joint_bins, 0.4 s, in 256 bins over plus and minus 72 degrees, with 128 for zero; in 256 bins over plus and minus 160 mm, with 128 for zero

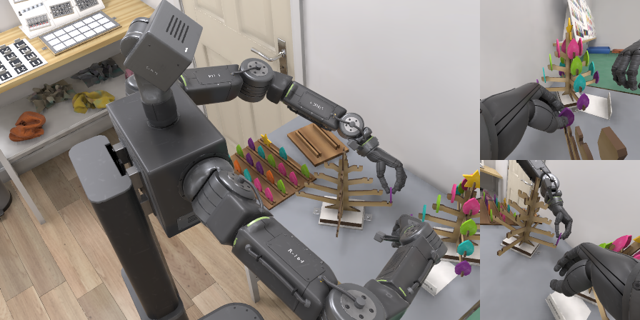R joints 41 81 -63 106 115 -37 -32, 445 -302 141, -10 29 -95, 78 61 11, 14, tips 12 28 104, 18 55 105, 4 55 105, -10 61 102, -23 63 92. L joints 76 5 -107 58 -40 20 166, 556 -160 120, -33 -54 -78, -78 61 -9, 1, tips 11 -34 104, 18 -47 105, 3 -47 104, -10 -61 102, -23 -63 92. Torso joints 844. Base. Camera -123 -820 1139, 27 68 -69, 87 -48 -13

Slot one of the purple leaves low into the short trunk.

128 128 128 127 129 128 127 46 128 128 128 128 128 128 128 128 128 128 128 128 128 128 128 128 127 128 127 128 128 128 0 128 128 128 128 128 128 128 128 128 128 128 128 128 128 128 128 128 128 128
